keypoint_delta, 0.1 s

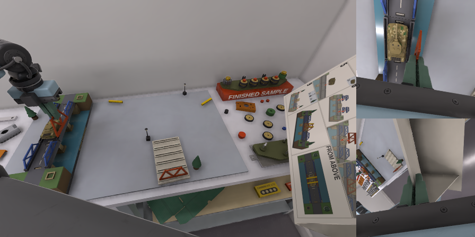R 461 148 231, -48 86 18, 81 51 -29, 3. L -420 394 397, 1 100 0, 99 -1 11, 3. Base. Head 15 46. Camera 1404, 0 72 69, 100 0 0

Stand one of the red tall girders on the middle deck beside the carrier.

R500500500497497501504501499 L484507505504500502496500498 B500500500
